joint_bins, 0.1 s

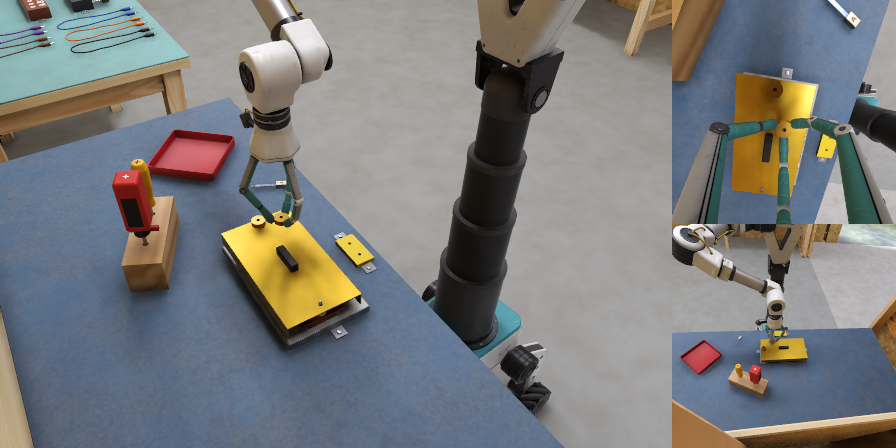R joints 93 37 -122 119 76 -62 -68, 474 -113 105, 0 1 -100, -89 45 0, 22, tips 0 -17 199, 14 9 199, -15 8 199. Torso joints 526. Base. Camera 884 592 808, -45 -59 -67, -79 61 0

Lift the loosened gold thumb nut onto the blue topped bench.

123 139 130 131 122 126 161 11 128 128 128 128 128 128 128 128 128 131 128 128 128
